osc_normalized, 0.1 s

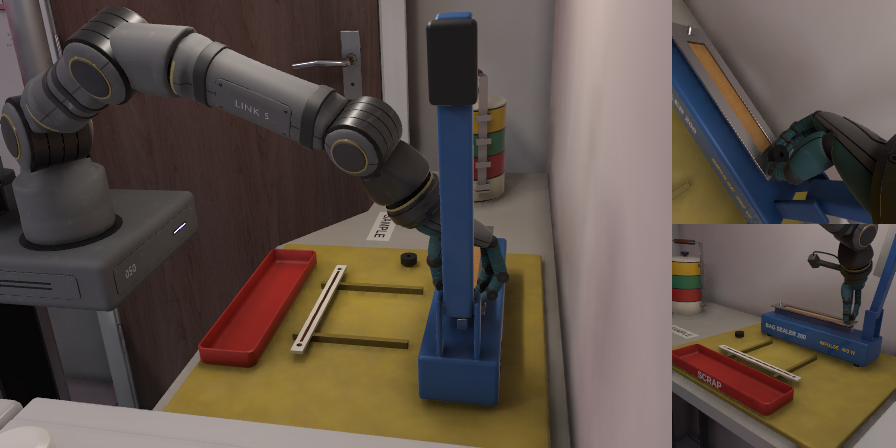R 657 -134 113, -2 0 -100, 97 24 -2, 22, tips 13 22 104, 18 56 106, 3 57 105. Base. Camera 716 -824 491, -26 89 -39, 97 25 -7

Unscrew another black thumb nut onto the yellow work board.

[-0.002, -0.003, 0.000, 0.003, 0.001, -0.331, 0.37, -0.001, -0.008, 0.000, 0.000, 0.007, 0.001, 0.000, 0.008, -0.001, 0.000, 0.000, 0.000]
